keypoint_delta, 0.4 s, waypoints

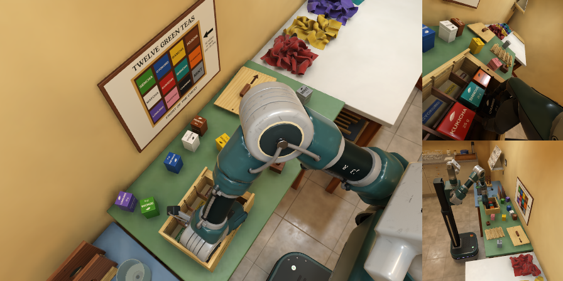R -28 820 242, 1 100 2, 56 -2 83, 33, tips 14 13 124, 15 79 126, 7 44 64, -10 43 56, -22 41 51. Base. Camera 887, -8 85 53, 100 9 0

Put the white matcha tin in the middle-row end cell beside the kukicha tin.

R500494500498500496503499504t501498500i500503500m500499510r500498508l501499507 B500500500
